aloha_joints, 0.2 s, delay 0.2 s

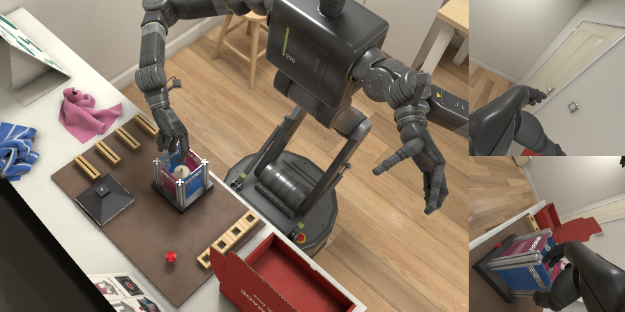R joints 55 53 -61 107 93 -47 -67, 468 -127 950, 46 18 -87, -14 98 13, 54, tips 15 12 124, 24 81 125, 6 81 126, -10 40 66, -21 39 59. L joints 22 99 23 136 46 -101 155, 366 460 1373, 98 12 -19, 12 -99 4, 96, tips 15 12 123, 21 -106 124, 4 -106 125, -13 -107 122, -28 -104 102. Torso joints 332. Base. Camera 969 537 2205, -42 -35 -84, -70 71 5
[0.381, 1.728, 0.397, 2.366, 0.803, -1.766, 2.697, 1.00, 0.015, 0.012, 0.123, 0.021, -0.106, 0.124, 0.004, -0.106, 0.125, -0.013, -0.107, 0.122, -0.028, -0.104, 0.102, 0.952, 0.932, -1.067, 1.871, 1.623, -0.817, -1.175, 0.56, 0.015, 0.012, 0.124, 0.024, 0.081, 0.125, 0.006, 0.081, 0.126, -0.010, 0.040, 0.066, -0.021, 0.039, 0.059, 0.332, 0.000, 0.000, 0.000]

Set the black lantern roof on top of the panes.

[0.381, 1.728, 0.397, 2.366, 0.803, -1.766, 2.697, 1.00, 0.015, 0.012, 0.123, 0.021, -0.106, 0.124, 0.004, -0.106, 0.125, -0.013, -0.107, 0.122, -0.028, -0.104, 0.102, 0.996, 0.944, -1.039, 1.894, 1.639, -0.853, -1.089, 0.56, 0.015, 0.012, 0.124, 0.024, 0.082, 0.125, 0.006, 0.081, 0.126, -0.010, 0.040, 0.066, -0.021, 0.038, 0.059, 0.332, 0.000, 0.000, 0.000]
